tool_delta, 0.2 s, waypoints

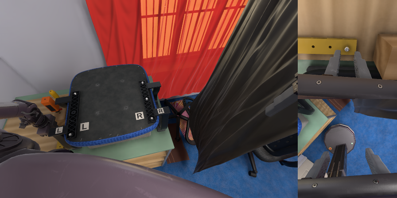R 288 238 121, 0 100 1, 89 0 -45, 69. L -553 779 303, 5 100 1, -16 0 99, 26. Base. Head 17 55. Camera 845, 0 82 57, 100 0 0

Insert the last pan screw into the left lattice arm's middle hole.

R500500500499499500500 L500499517 B500500500 E499499
